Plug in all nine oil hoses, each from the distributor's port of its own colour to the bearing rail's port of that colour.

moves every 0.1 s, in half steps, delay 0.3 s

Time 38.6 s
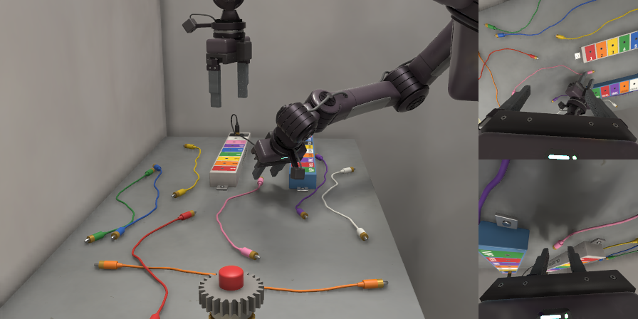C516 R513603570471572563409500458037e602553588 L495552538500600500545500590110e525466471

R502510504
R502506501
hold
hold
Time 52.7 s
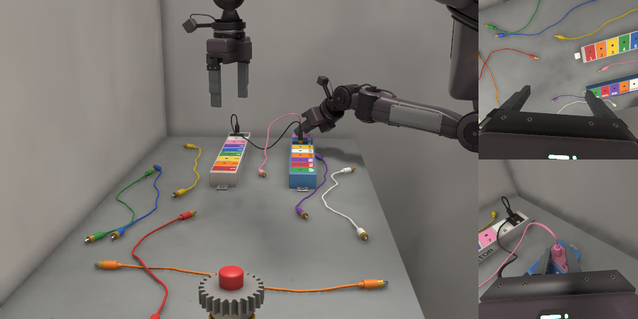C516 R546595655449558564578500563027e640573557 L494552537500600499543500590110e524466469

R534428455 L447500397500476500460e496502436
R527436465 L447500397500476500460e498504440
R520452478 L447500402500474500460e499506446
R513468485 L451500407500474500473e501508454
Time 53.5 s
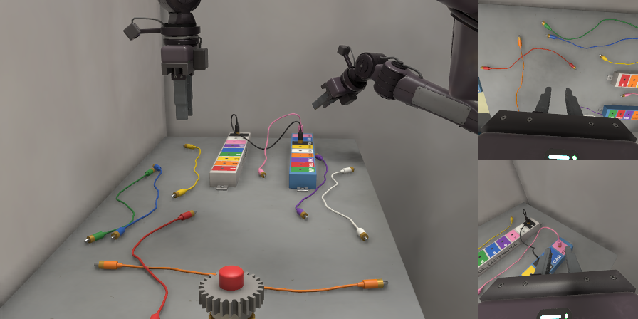C516 R556573641449558564578500563027e650572553 L474552499501600500512500599027e523467445

L496498488500496500500
hold
hold
hold
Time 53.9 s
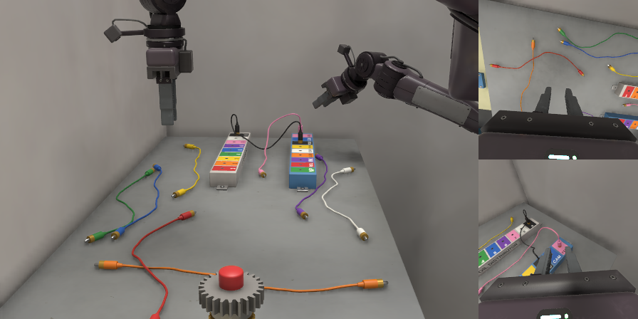C516 R556573641449558564578500563027e651572553 L469552490500600500503500600027e523468440

hold
R503498502 L504498501
L506498502
hold
hold
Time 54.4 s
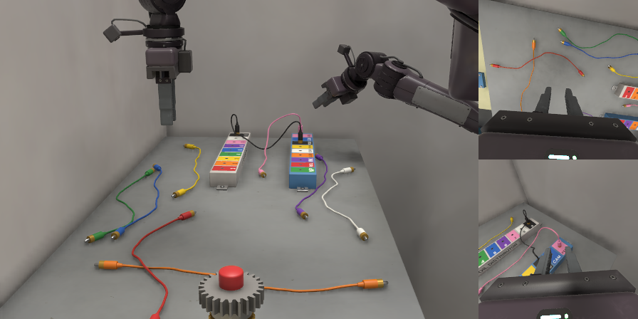C516 R556573641449558564578500563027e651572553 L469552490500600500503500600027e523468440

hold
B501496500
B506485500
L503496502 B512470500
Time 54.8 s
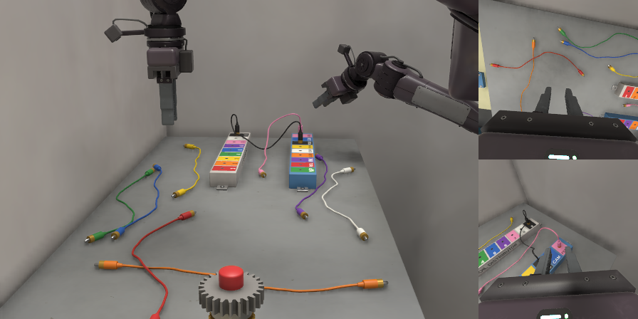C516 R557573641449558564578500563027e650572553 L469552490500600500503500600027e523468440

B516458501
B518452500
B518454500
B515462500
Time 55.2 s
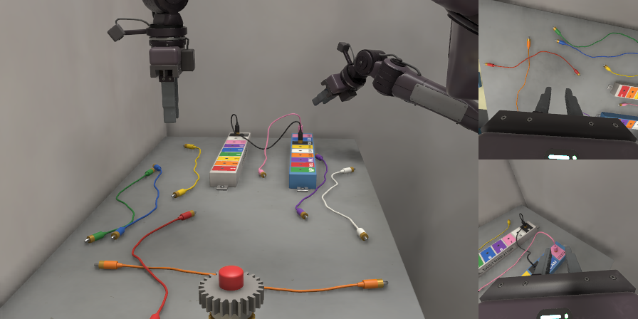C516 R557572652449557564578500563027e651573565 L470552501500600501502499600027e524468453

L501500484 B509476501
B503491501
hold
hold
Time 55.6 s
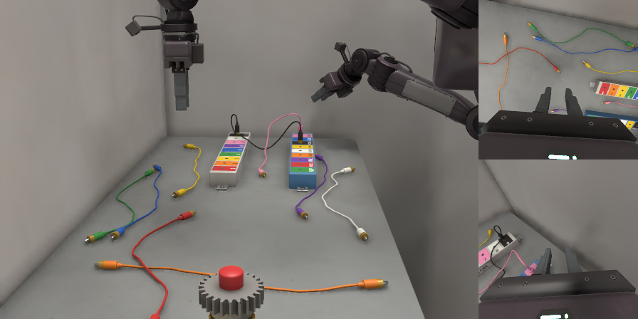C516 R560574673449558563578500563027e653572583 L473551522500600499503501600027e526468470

hold
hold
hold
hold
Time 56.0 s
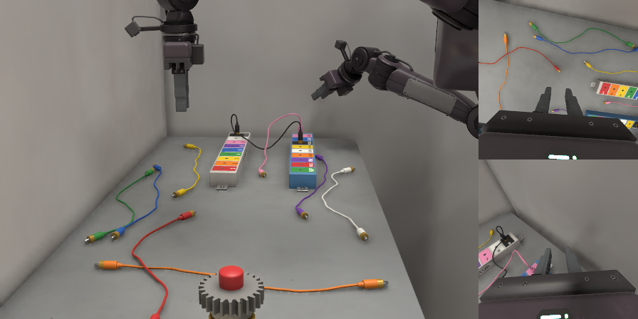C516 R559572670449557564578500563027e654572583 L472552518500600501502499600027e527468469

hold
hold
hold
R479494481516480499500
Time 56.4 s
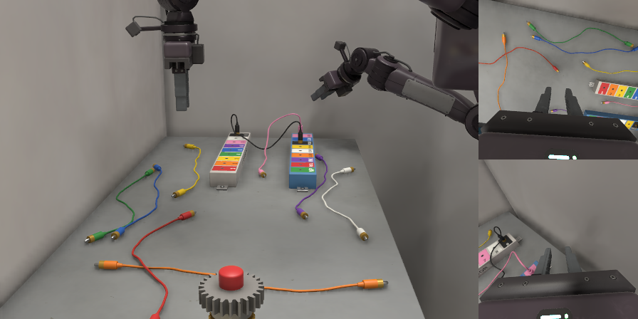C516 R559573671449558564578500563027e653572583 L472552520500600500502500600027e526468470

R453490462534460500500
R437484444549444500500
R427480427560434501500
R422476413569430502500
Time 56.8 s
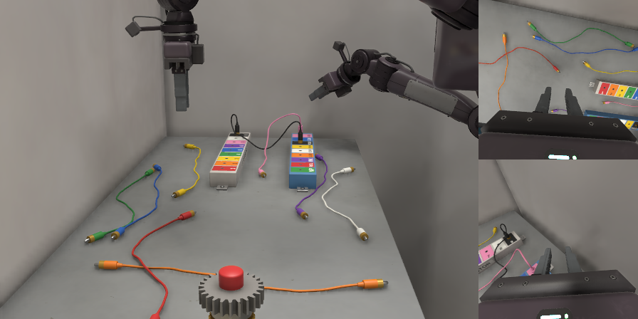C516 R554572667440550562568491573027e656572581 L472552520500600500502500600027e526468470

R423472404576430507500
R427470398581430510500
R434470392583434514500
R443472389585438518500
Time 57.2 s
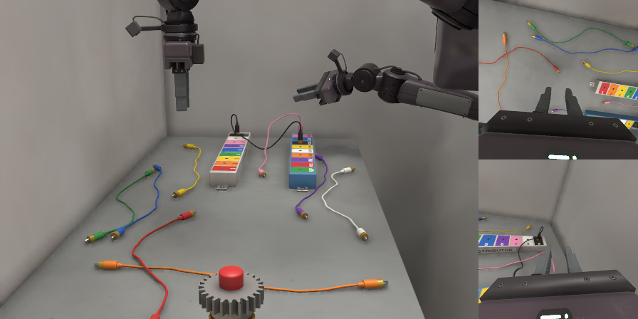C516 R537567649412521542528450582027e668569589 L472551520500600500502500600027e526468470

R452476388587440522500
R459484388587442526500
R465490393585446528500
R470496396586448531500
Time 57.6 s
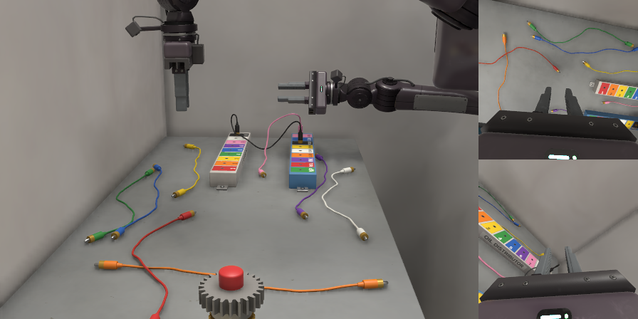C516 R524561625400495501505410543027e668566607 L472552520500600500502500600027e526468470

R475502400584448534500
R481508406581448535500
R483514413576448534500
R486520422574450534500
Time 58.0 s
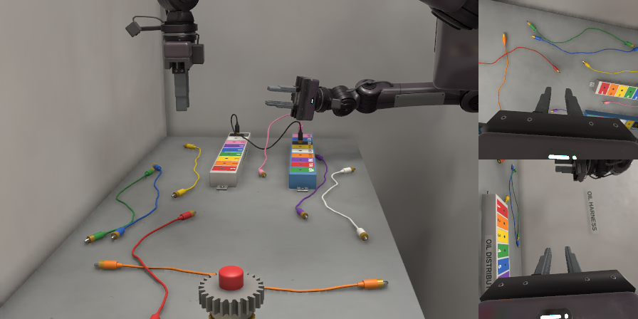C516 R517561602411486456522403486027e655560626 L472552520500600500502500600027e526468470

R487526432574450534500
R491534447570450532500
R496544463564450530500
R503556482559452527500
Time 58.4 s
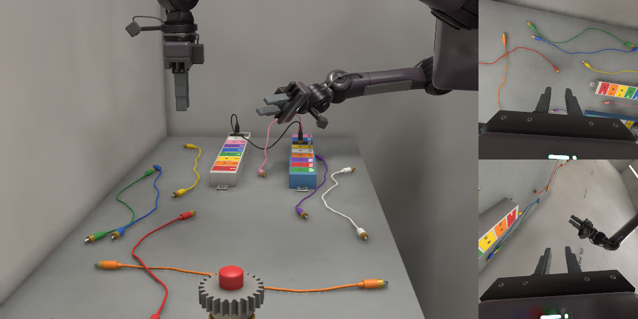C516 R513566584437501422556432453027e634549640 L472552520500600500502500600027e526468470

R506564499558454526500
R509568516554456523500
R510568527551456518500
R509562536547460516500
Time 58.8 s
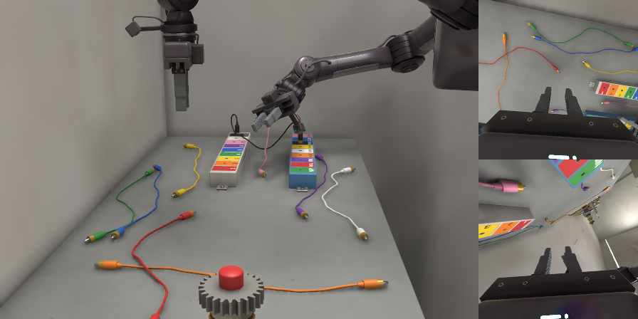C516 R513576580462526411582464455027e617538643 L472552520500600500502500600027e527468469

R509554540542464513500
R507546542538468509500
R506540541533474509500e448458466
R505530531524482507500e464468478
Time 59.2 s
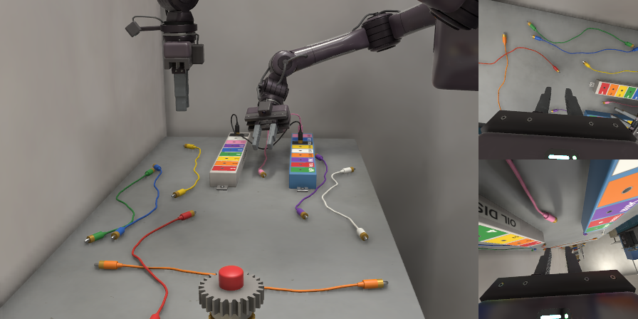C516 R514592587486557419597492478027e596520639 L472552520500600500502500600027e527468469

R507520522515488503500e475480480
R506512512509494501500
R505504503
hold
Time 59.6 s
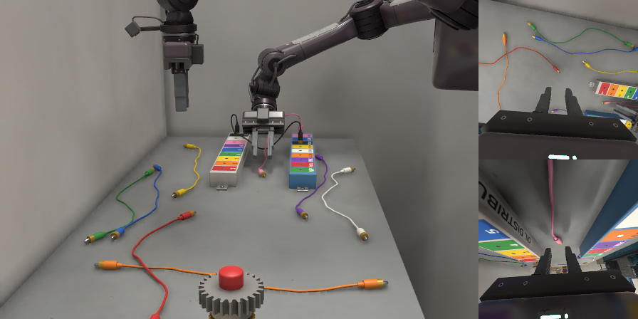C516 R514599595495571429600500492027e589513635 L472552520500600500502500600027e527468469

hold
hold
hold
R506498499
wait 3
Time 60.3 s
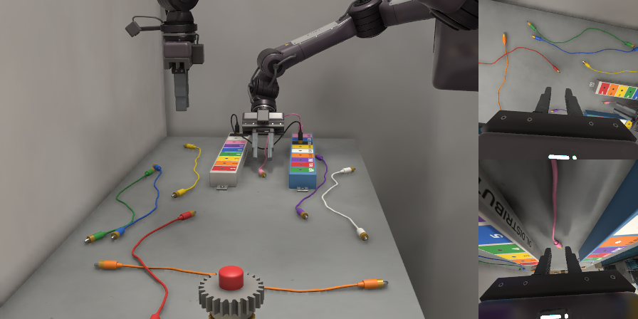C516 R515600595495572431600500493027e589513635 L472552520500600500502500600027e527468469

R503506482e488502489
R502514465500498500500e487502484
R503518461
R501520467
R502520477
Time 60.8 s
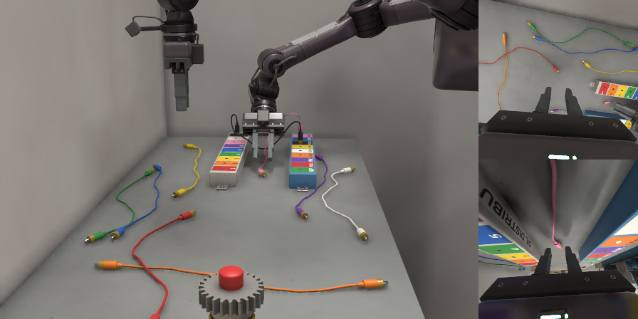C516 R514600594495572431600500493027e589513635 L472552520500600500502500600027e527468469

R502516490
R504510498
R504506498
hold
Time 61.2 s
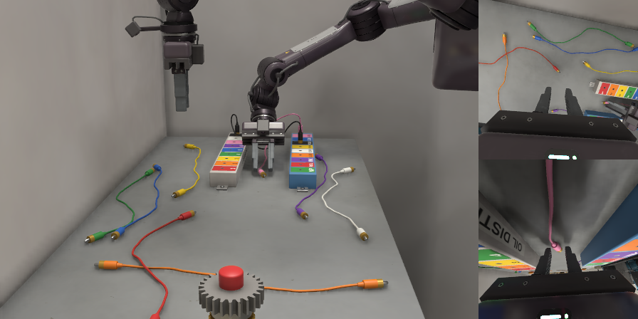C516 R514605587496572431600500494027e587515632 L472552519500600500502500600027e527468469

hold
R504500498500500500473
hold
hold
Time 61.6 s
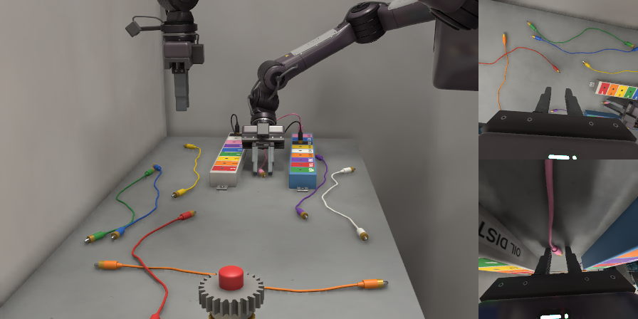C516 R514607586496572431600500494027e587516631 L472552520500600500502500600027e527468469

hold
hold
hold
hold
hold
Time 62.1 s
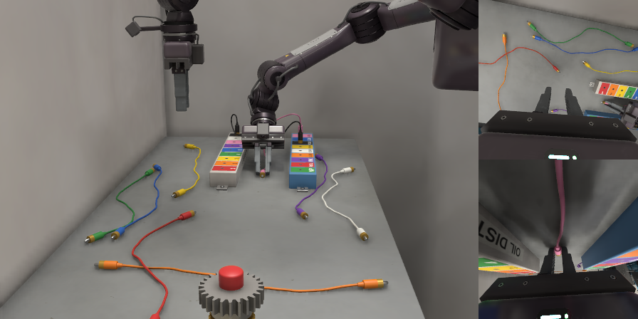C516 R514607586496572431600500494013e587516631 L472552520500600500502500600027e527468469

R504476508503500502500
R505452518508500503500
R501438530515498506500
R500440539524496512500
R498446548534496514500
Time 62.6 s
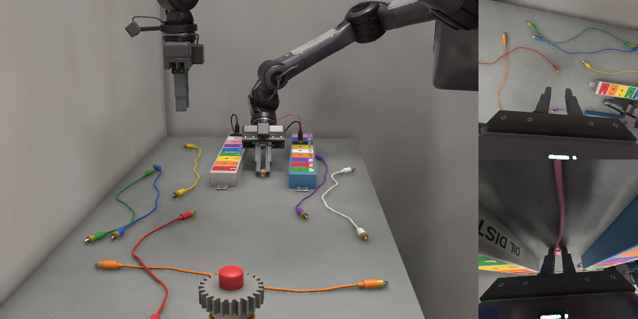C516 R514605587495572431600501494013e588515633 L472552520500600500502500600027e527468469

R498456552542494517500
R498466555546492518500
R497472557549492517500
R496480561548492514500
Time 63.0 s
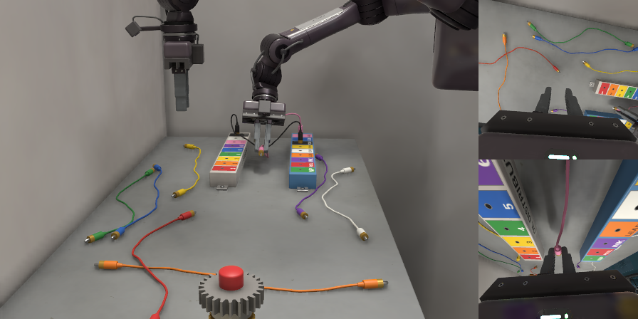C516 R513592596489585448599511497013e592499640 L472551520500600500502500600027e527468469

R497488564550490513500
R497494564551490511500
R496498565552492510500
R492500563551492507500
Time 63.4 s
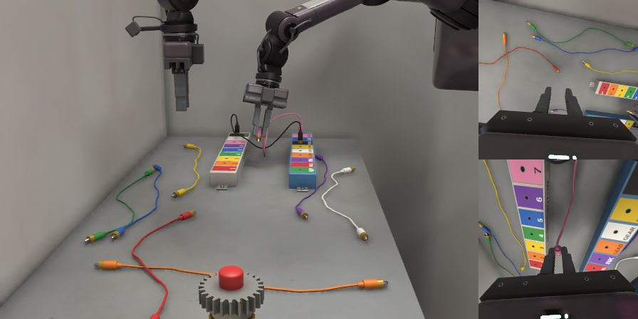C516 R512587607481595477597521508013e594491641 L472552520500600500502500600027e527468469

R489500561550490506500
R480498557551490504500
R470498553552492502500
R462498544550494501500
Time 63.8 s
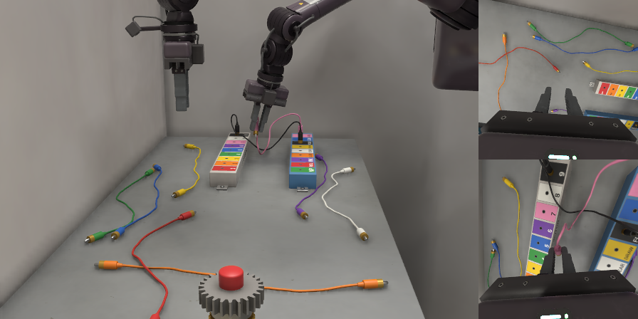C516 R510586623474595517594521526013e589484635 L472552520500600500502500600027e527468469

R456500538549494500500
R462502530543496498500
R471504521533498499500
R484510513520498499500
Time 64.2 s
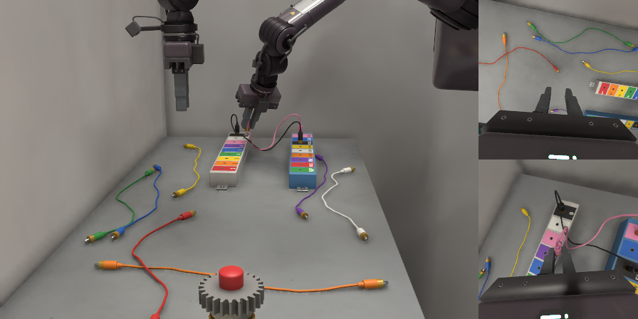C516 R503586634471582549592510538013e578487620 L472552520500600500502500600027e527468469

R494514508510498500500
R501514506
R503512502
hold
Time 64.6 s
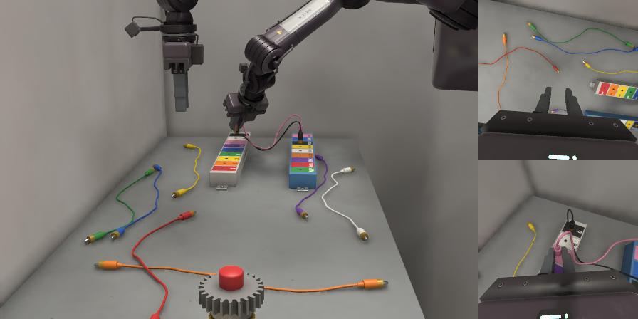C516 R496588638471570565591500540013e573493611 L472552519500600500502500600027e527468469

R503502500
hold
R504500501
hold
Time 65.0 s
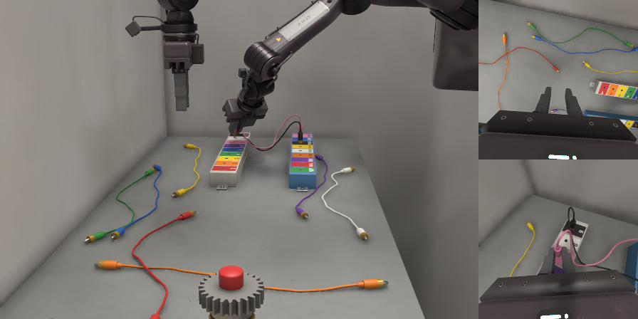C516 R496590639471570566591500541013e573496610 L472552520500600500502500600027e527468469

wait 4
R503498502
hold
hold
hold
R504504501
R505510503
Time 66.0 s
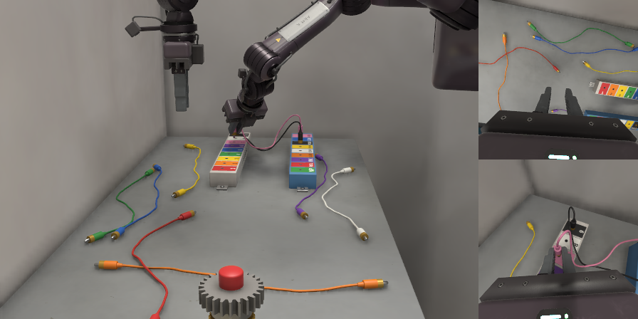C516 R496591639471570566591500541013e573496610 L472552520500600500502500600027e527468469

R503512502
R504510501e500524497 Le498500510
R504512498e500524500
R504514501e502528501
hold
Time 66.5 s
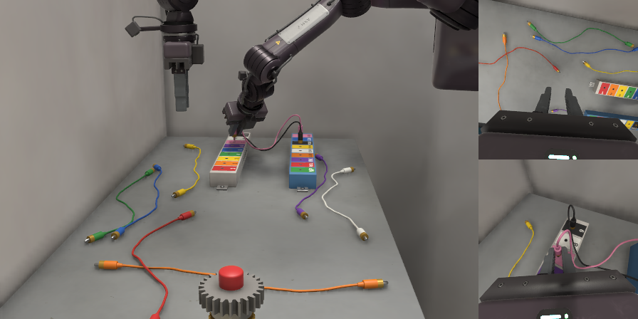C516 R496593639471570566591500541013e573498610 L472552520500600500502500600027e527468469

hold
hold
hold
R506510499
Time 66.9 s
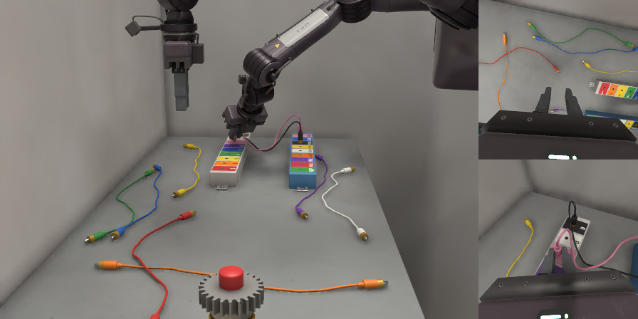C516 R496595639470569566591500541013e573501611 L472551519500600500502500600027e527468469

R507516497
R507518497497500498500
R507518497
hold
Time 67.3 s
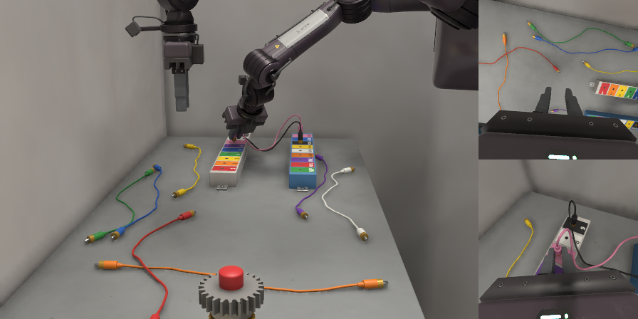C516 R496596639470569566591500541013e573502610 L472552519500600500502500600027e527468470

R507514497
hold
hold
R506504499496500499500
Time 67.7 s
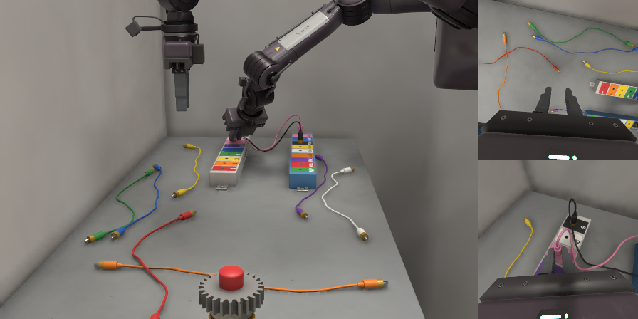C516 R496596639471569566591500541013e573502610 L472551519500600500502500600027e527468470

R504496501498500499500
R504494501
hold
hold
hold
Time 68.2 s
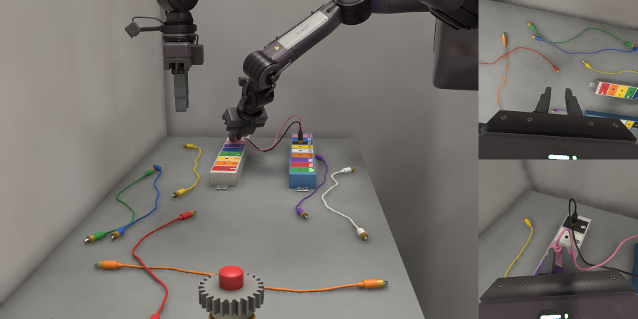C516 R496596639471569566591499541013e573502610 L472552520500600500502500600027e527468470

R504496501500500500514
R504498501
hold
hold
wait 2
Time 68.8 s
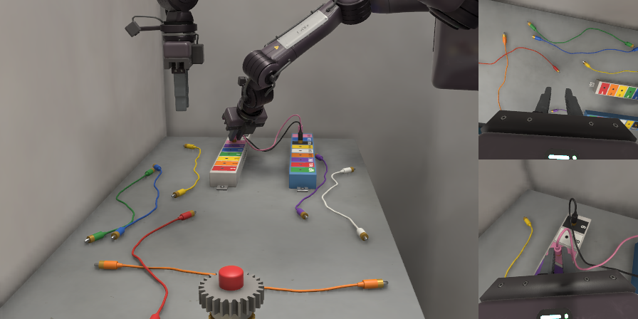C516 R496596639471570566591500541013e573502610 L472551520500600500502500600027e527468469

hold
hold
R512478486 L514506515501524498500
R523454474499502502500 L525512530502550497500
R530436482499506502500 L537516541501572496500
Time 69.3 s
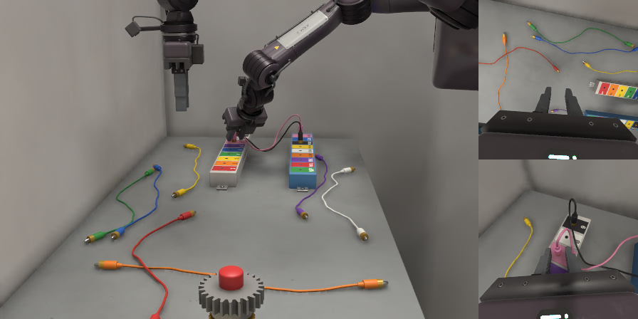C516 R496596639471570566591499541027e573502610 L472552520500600500502500600027e527468469

R537430499500508500500 L544520548501584496500
R545434529500514500500 L548524553505592493500e498496538
R551444556498518499500 L553524554509596494500e498496535
R557458576498520499500 L555524553511596495500e494508525
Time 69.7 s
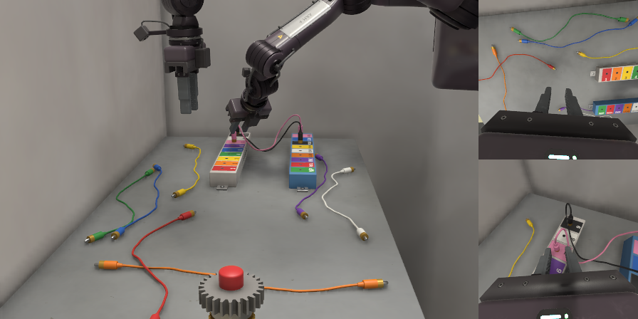C516 R500586635472570566592500538027e575491614 L477555526503600500543498590027e526467474

R561468587498522499500 L558524553512594494500e491514523
R563478591500522500500 L560524550513594495500e488522524
R564484594500522500500 L560522550516594494500
R563486591501522498500 L564524548518594495500e491520520
